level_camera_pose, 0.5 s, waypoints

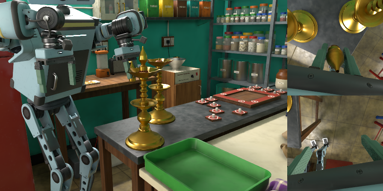R -281 185 823, 1 100 0, -53 0 -85, 110. L -50 207 1084, 19 97 -15, -63 0 -78, 33. Base. Camera 449, -1 26 96, 100 2 0
R430546456501600500447500415110 L488552521519597485437500422033 B500500500

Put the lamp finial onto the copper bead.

L507526541521597487446500416023
